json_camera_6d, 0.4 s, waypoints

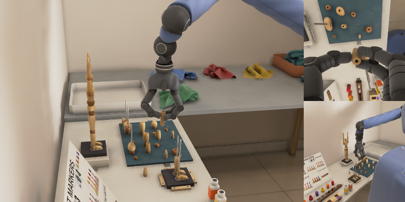R 37 60 1224, -3 92 39, 100 2 1, 8, tips 0 -16 158, 15 14 160, -15 14 160. Camera 709, 2 -92 -39
{"arm": {"position": [0.037, 0.060, 1.224], "rotation": [-0.003, -0.394, 0.919, 1.000, 0.024, 0.014], "gripper": 0.008, "thumb": [0.000, -0.016, 0.158], "index": [0.015, 0.014, 0.160], "middle": [-0.015, 0.014, 0.160]}}

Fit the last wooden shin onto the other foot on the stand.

{"arm": {"position": [0.092, 0.085, 1.099], "rotation": [0.153, -0.386, 0.910, 0.988, 0.077, -0.133], "gripper": 0.000, "thumb": [0.000, -0.012, 0.156], "index": [0.015, 0.011, 0.158], "middle": [-0.015, 0.011, 0.158]}}
